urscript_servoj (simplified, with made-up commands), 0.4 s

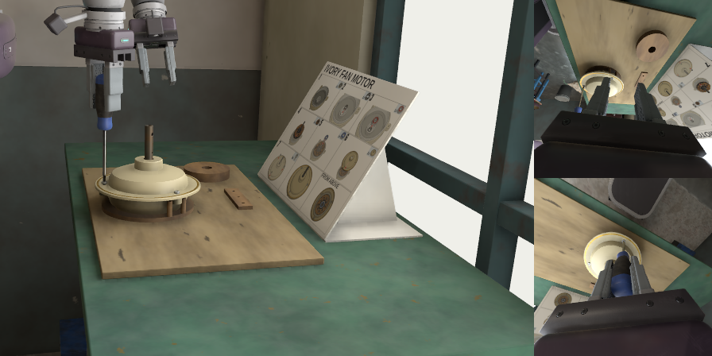R joints -39 12 38 111 0 18 1, 292 1 1022, 1 1 -100, -62 79 0, 27. L joints 23 4 73 65 35 50 -139, 418 233 1029, 8 -44 -89, 100 0 9, 42. Torso joints 838. Base. Camera 199 -1208 1238, 29 92 -27, 96 -29 6
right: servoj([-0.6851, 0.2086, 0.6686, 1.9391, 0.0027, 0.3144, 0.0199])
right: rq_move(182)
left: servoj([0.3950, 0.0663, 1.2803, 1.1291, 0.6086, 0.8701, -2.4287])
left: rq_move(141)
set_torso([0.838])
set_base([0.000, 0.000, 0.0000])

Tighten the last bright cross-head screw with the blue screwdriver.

right: servoj([-0.6895, 0.2069, 0.6744, 1.9436, -0.0035, 0.3080, 1.0047])
right: rq_move(255)
left: servoj([0.3948, 0.0669, 1.2795, 1.1286, 0.6080, 0.8709, -2.4276])
